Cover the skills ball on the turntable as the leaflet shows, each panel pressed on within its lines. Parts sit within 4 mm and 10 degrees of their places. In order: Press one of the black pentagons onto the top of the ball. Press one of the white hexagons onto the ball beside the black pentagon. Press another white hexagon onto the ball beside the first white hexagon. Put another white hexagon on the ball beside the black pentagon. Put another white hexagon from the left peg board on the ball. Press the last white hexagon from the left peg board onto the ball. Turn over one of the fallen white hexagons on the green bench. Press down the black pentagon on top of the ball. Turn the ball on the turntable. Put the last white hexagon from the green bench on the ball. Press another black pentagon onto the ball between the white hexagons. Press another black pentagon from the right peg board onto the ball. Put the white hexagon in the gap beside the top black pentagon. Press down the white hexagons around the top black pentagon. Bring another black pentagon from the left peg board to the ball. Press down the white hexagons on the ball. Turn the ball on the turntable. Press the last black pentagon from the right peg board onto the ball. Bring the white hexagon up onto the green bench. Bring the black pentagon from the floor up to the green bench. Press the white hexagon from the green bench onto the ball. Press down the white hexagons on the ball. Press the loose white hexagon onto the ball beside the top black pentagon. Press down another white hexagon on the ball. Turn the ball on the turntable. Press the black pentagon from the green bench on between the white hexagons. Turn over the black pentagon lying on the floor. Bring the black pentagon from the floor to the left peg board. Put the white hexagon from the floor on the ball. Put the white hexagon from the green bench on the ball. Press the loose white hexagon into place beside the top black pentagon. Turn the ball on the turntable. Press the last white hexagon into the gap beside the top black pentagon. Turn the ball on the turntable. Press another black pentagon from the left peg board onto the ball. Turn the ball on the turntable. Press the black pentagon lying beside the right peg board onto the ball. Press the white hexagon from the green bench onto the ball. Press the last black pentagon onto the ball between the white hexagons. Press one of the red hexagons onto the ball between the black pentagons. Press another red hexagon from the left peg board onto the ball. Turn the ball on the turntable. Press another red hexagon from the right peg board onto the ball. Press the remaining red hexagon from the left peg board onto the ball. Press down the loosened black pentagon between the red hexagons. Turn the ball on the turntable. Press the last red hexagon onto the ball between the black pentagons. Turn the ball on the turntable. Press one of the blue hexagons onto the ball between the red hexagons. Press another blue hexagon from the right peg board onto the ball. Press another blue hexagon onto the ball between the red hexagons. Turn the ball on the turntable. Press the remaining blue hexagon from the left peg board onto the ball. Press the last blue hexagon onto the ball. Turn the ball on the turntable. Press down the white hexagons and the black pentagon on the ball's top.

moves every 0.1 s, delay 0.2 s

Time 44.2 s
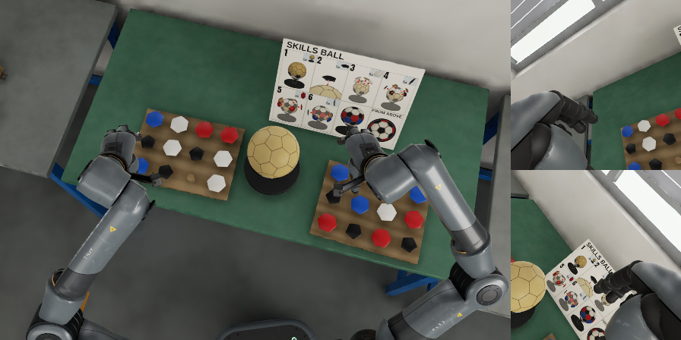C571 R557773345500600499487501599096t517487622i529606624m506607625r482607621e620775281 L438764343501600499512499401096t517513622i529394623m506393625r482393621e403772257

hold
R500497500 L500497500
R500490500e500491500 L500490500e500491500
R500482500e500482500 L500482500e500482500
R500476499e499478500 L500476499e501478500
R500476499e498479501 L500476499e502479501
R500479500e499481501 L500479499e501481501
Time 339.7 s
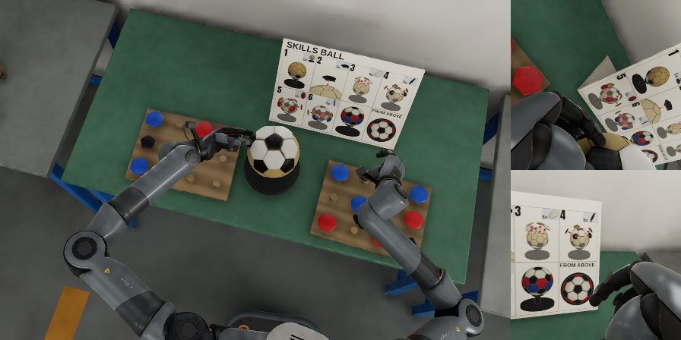C571 R585840367470591530572500570041t517507624i527585625m506544574r487540567e629831264 L499839388600505496502426433016t517476624i526430625m506456575r487460567e409790296

L502496502501510515500
L502496502500510514500t500497500i500502500
L502496502500510514500t501491498i499507498m500500497r500500498
L501497501500506509500t501486497i499511497r500500497
L500499501m500500497
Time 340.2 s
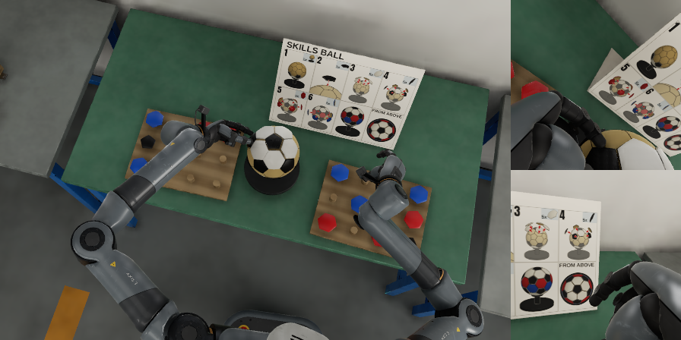C571 R585840367470591530572500570041t517507624i527585625m506544574r487540567e629831264 L499838388593531478508427432016t516476624i525432625m506456575r487460567e414785302

L498499501t501494499i500503500m500500497r500500497
L497499501t501500500i500499500m500500497r500500497
Lm500500497
Lt500507501i500495501m500500505r500500504
Lm500500505r500500505
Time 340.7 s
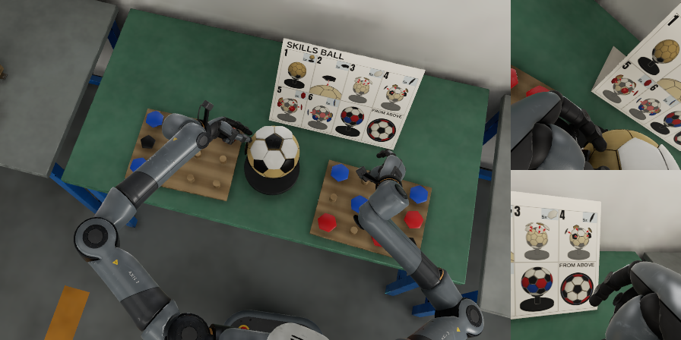C571 R585840367470591530572500570041t517507624i527585625m506544574r487540567e629831264 L498837389590535475509428431007t517469622i525436624m506456570r487460562e415784303

Lt500504501i500497501m500500505
hold
hold
L498499500
L495497501
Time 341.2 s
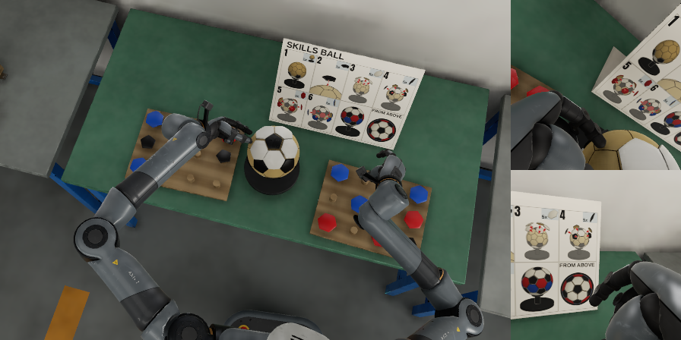C571 R585840367470591530572500570041t517507624i527585625m506544574r487540567e629831264 L498837389590535475509428431015t517476624i525432625m506456575r487460566e415784303

L493495502501501501500
L492494503501502502500
L494490505501504506500
L497487507502506509500e510489508
L505483509503508513500
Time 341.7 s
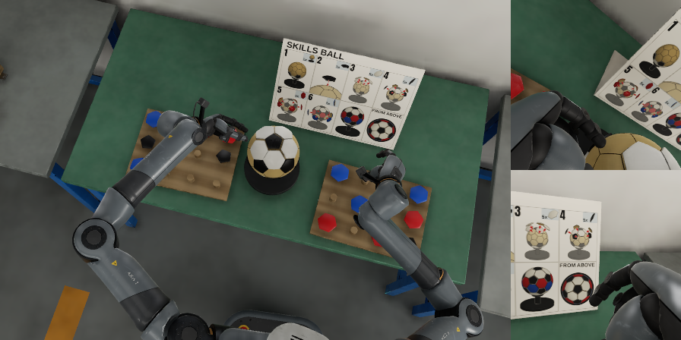C571 R585840367470591530572500570041t517507624i527585625m506544574r487540567e629831264 L495835390589538474510429430015t517476624i525432625m506456575r487460566e415784303

L513481509504509515500
L519483507505510516500
L522487505504510515500
L521493502503508513500
L517498499503506510500
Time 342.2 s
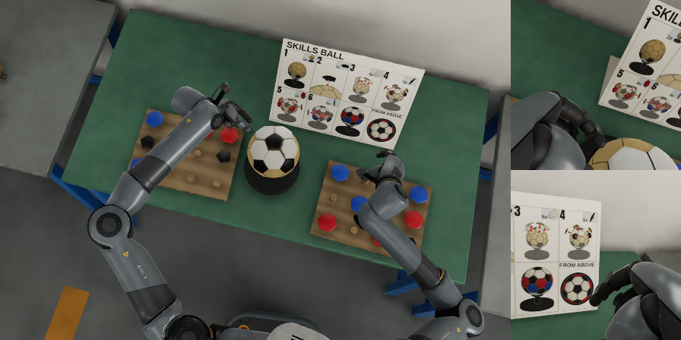C571 R585840367470591530572500570041t517507624i527585625m506544574r487540567e629830264 L500827394571561464515438423015t517476624i525432625m506456575r487460566e424778309

L512502497502504507500
L508504497501503504500
hold
L501501499
hold
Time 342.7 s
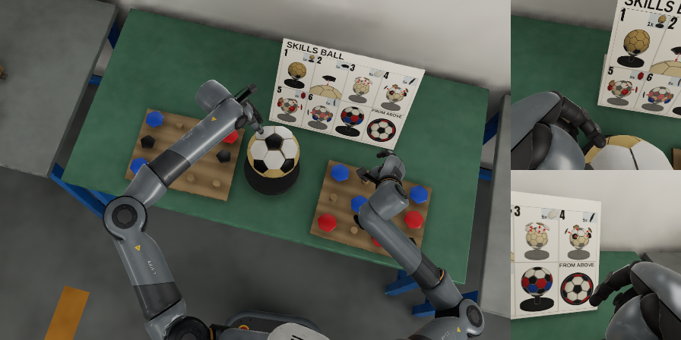C571 R585840367470591530572500570041t517507624i527585625m506544574r487540567e629830264 L506827393557572460516443420015t517476624i525432625m506456575r487460566e432775314

hold
L502503499
L505505497
L505506497500499500500
L504505498
L503503498
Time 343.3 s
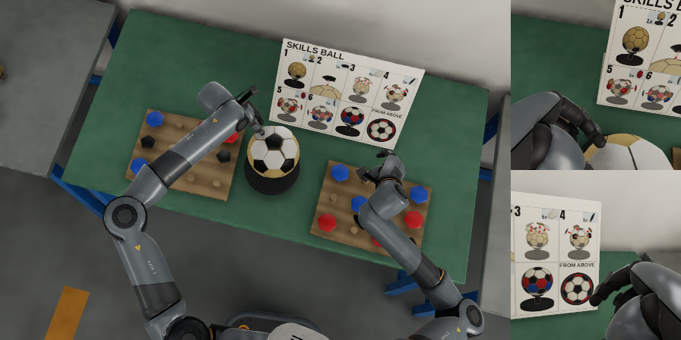C571 R585840367470591530572500570041t517507624i527585625m506544574r487540567e629830264 L507829392558572460516443420015t517476624i525432625m506456575r487460566e432776314

L502502498
L502503497
L502504497
L503505497
hold
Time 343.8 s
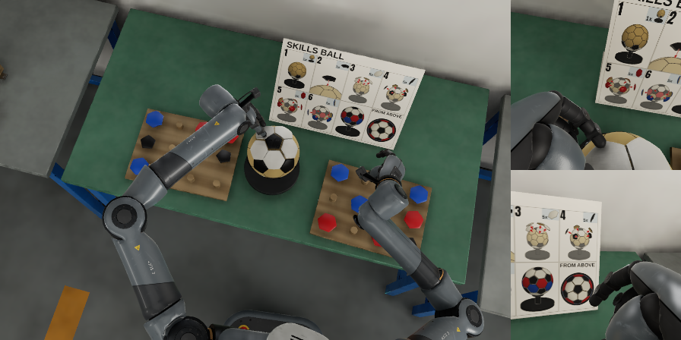C571 R585840367470591530572500570041t517507624i527585625m506544574r487540567e629830264 L508830392558572461517443420015t517475623i525432625m506456575r487460566e432776314

hold
L503504498
R501500500 L502502499
L501500500
L500498501t499501500
L497494502501499500500
L494489503502497500500e497492497
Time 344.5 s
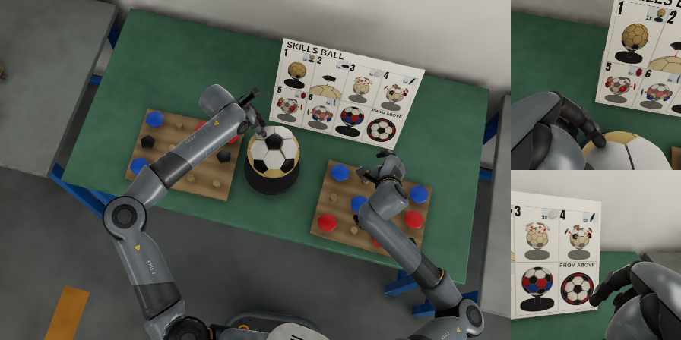C571 R585840367470591530572500570041t517507624i527585625m506544574r487540567e629830264 L508830392558571461517442420015t517475623i525432625m506456575r487460566e432776314

L492487499504493501500
L491488493506489502500
L490490485508486501500
L489492478509484501500
L490495472510483502500
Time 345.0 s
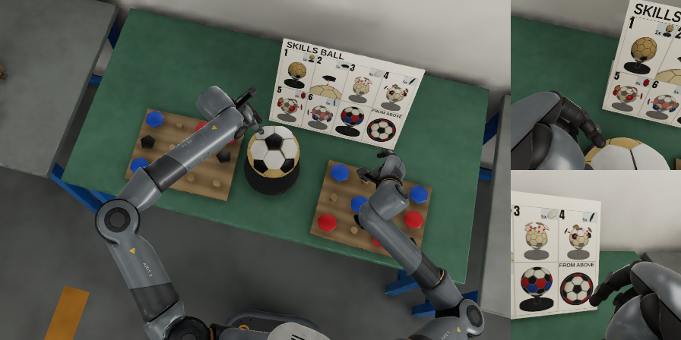C571 R586840367470591530572500570041t517507624i527585625m506544574r487540567e629830264 L505825392560574471526447419015t517476623i525432625m506456575r487460566e428772310

L493500469510483502500t500499500
L497504471509484501500
L500506477507485501500
L502507485506488501500e497499496
L504508491505490500500
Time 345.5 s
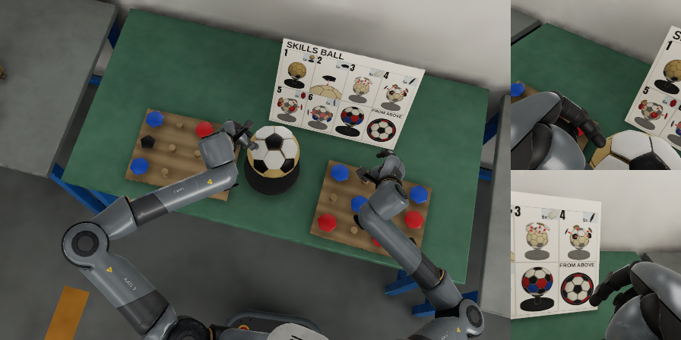C571 R585840366470591530572500570041t517507624i527585625m506544574r487540567e629830264 L500824379561579505553464423015t517475623i525432625m506456575r487460566e414768297

L505507495504493500500
L505507498502496500500
L503504499501498500500
hold
hold
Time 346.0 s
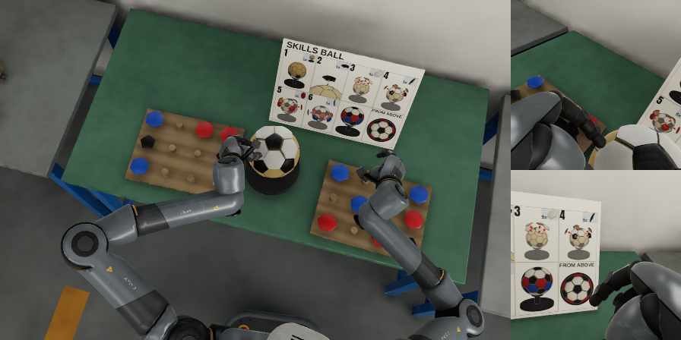C571 R585840367470591530572500570041t517507624i527585625m506544574r487540567e629830264 L502827374558578522565471430014t517475623i525432625m506456575r487460566e414769298

hold
L501503502t500501500
L501506503
L501507503
L501506502500499500500
L502504502
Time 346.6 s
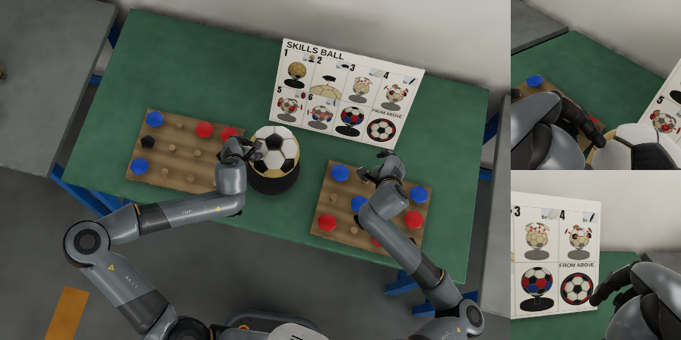C571 R585840367470591530572500570041t517507624i527585625m506544574r487540567e629830264 L502829375558578523566471431015t517476623i525432625m506456575r487460566e415770299

L502502501
L502502500
L503503501
L503504501t501500500
hold
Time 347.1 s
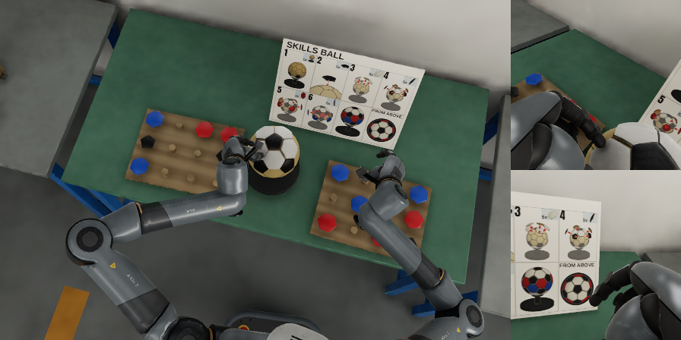C571 R585840366470591530572500570041t517507624i527585625m506544574r487540567e629830264 L503831376558578524567471431016t516476623i525432625m506456575r487460566e415770300

L503504501
hold
R501501501
L504504501
L503504501t502500501i500499501
L502502501
L500500500i500498501
L498497499i500498500
L496495498
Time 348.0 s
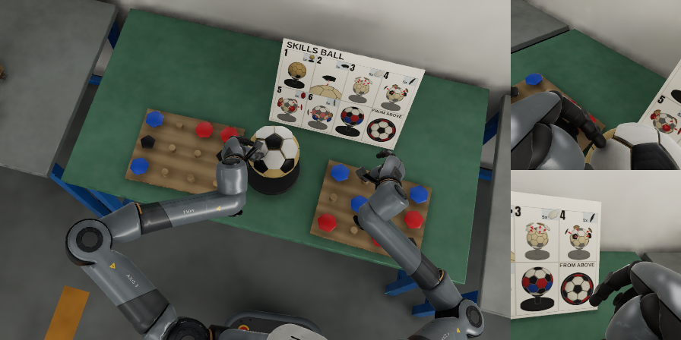C571 R585840366470591530572500570041t517507624i527585625m506544574r487540567e629830264 L503831376558578523566471431016t517476624i525431625m506456575r487460566e415771300

L495497496503501498500t500500499i500500499
L495503494507502495500t499500499
R498499500 L494508493510503493500i500501500
L493509493512503493500
L494510492512503492500
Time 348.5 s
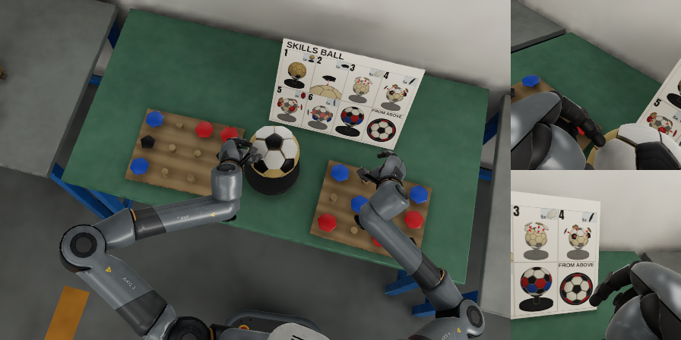C571 R586840366470591530572500570041t517507624i527585625m506544574r487540567e629830264 L501830374562573527564473428016t518476623i526430625m506456575r487460566e412771296

L496510491511503492500
R501500499 L498509492510504493500
L499509494509504494500e489521489
L498509494509503494500e488531487
L497509494509502494500e488538485
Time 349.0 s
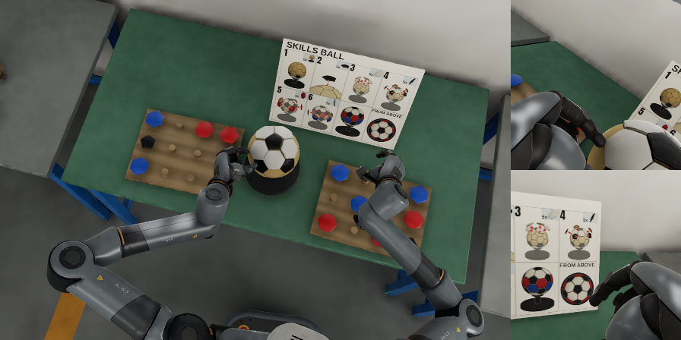C571 R585840366470591530572500570041t517507624i527585625m506544574r487540567e629830264 L499835370573557537556481419016t517476623i526431625m506456575r487460566e404779288

R500500500e500499500 L497507495508502495500e490539484
L497504497505502496500e495527489
hold
L501500501501500500500
hold
